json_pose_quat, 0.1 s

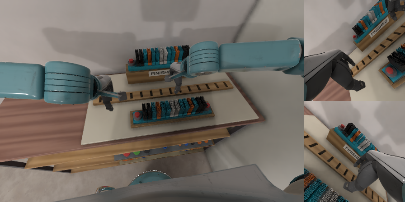R 492 -158 920, 0 1 -100, 100 0 0, 39, tips 15 9 124, 15 84 125, 6 43 74. L 432 100 944, 0 0 -100, -100 -1 0, 40, tips 15 -9 124, 15 -84 125, 6 -43 74. Base. Camera 162 -11 1294, 56 -9 -82, -15 -99 0
{"right": {"position": [0.492, -0.158, 0.920], "rotation": [0.003, -0.707, -0.708, -0.001], "gripper": 0.039, "thumb": [0.015, 0.009, 0.124], "index": [0.015, 0.084, 0.125], "middle": [0.006, 0.043, 0.074]}, "left": {"position": [0.432, 0.100, 0.944], "rotation": [0.001, -0.709, 0.705, 0.000], "gripper": 0.040, "thumb": [0.015, -0.009, 0.124], "index": [0.015, -0.084, 0.125], "middle": [0.006, -0.043, 0.074]}, "base": [0.000, 0.000, 0.000]}

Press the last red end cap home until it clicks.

{"right": {"position": [0.494, -0.163, 0.943], "rotation": [0.003, -0.707, -0.707, -0.001], "index": [0.015, 0.083, 0.125]}}
